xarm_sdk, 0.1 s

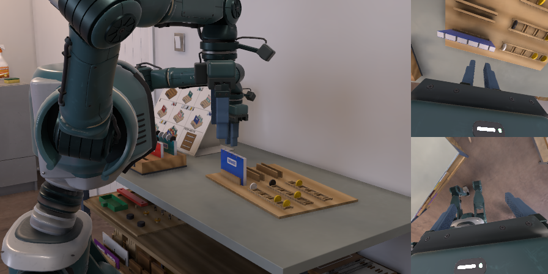R 290 -200 338, 0 0 -100, 0 -100 0, 110. L 384 433 148, -1 1 -100, 44 -90 -1, 20. Base. Camera 203 -1163 546, 6 97 -23, 100 -6 0
right.set_servo_cartesian([289.8, -200.1, 338.5, -179.9, -0.1, -0.1])
right.set_gripper_position(850)
left.set_servo_cartesian([384.2, 432.6, 148.2, -179.4, 0.4, 26.3])
left.set_gripper_position(158)
base.move(0.0, 0.0, 0.0)

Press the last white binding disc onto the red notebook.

right.set_servo_cartesian([289.8, -200.1, 338.4, -179.9, -0.1, -0.1])
left.set_servo_cartesian([417.0, 399.5, 131.2, -179.6, -0.1, 25.8])
